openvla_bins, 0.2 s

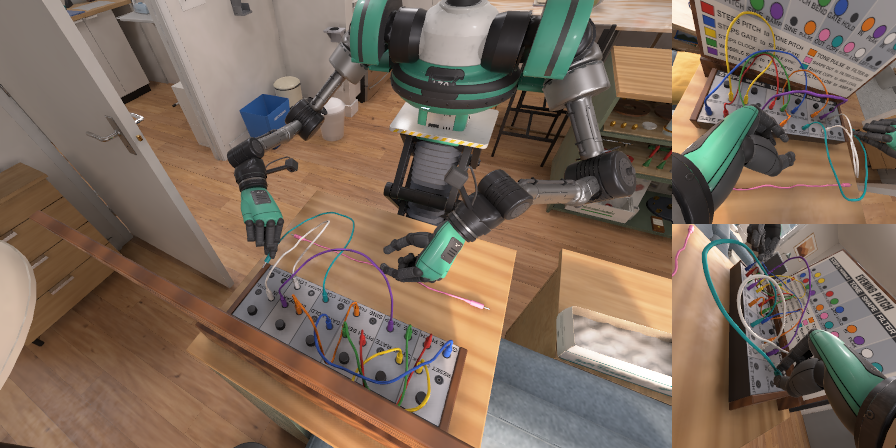R -140 60 658, -5 94 34, 51 31 -80, 1, tips 13 32 125, 17 52 126, 6 44 66, -10 42 58, -22 41 53. L 98 65 574, -67 12 74, 23 -91 35, 8, tips 15 -30 124, 16 -63 125, 6 -44 74, -10 -40 66, -21 -39 60. Base. Camera 635, -8 -67 -73

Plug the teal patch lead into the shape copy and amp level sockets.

129 123 127 138 155 125 0 128 128 128 128 128 128 128 128 128 128 128 128 128 128 128 128 128 128 128 128 128 21 128 128 128 128 128 128 128 128 128 128 128 128 128 128 128 128 128 128
